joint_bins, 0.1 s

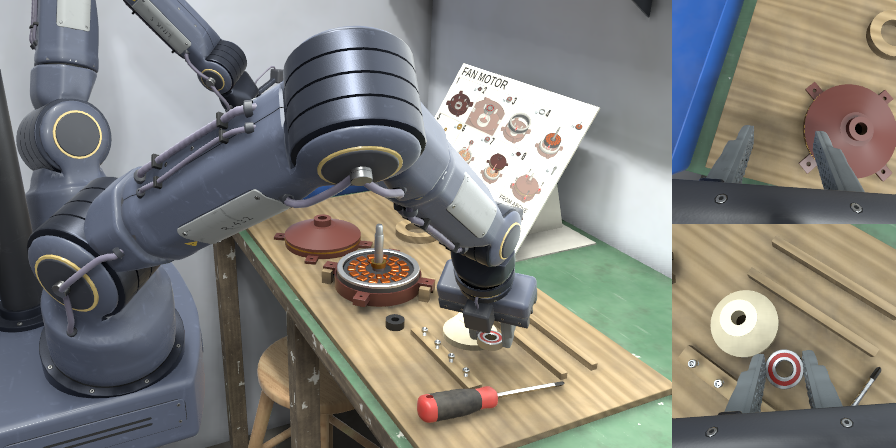R joints 45 43 40 105 127 -25 -14, 524 -248 59, 38 29 -88, 61 -79 0, 33. L joints 17 13 7 128 110 -19 57, 435 293 136, 47 7 -88, 15 -99 0, 54. Torso joints 513. Base. Camera 9 -875 568, 38 83 -41, 91 -42 0

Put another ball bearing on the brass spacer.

111 120 119 134 124 132 152 1 128 128 128 128 128 128 128 125 128 128 128 128
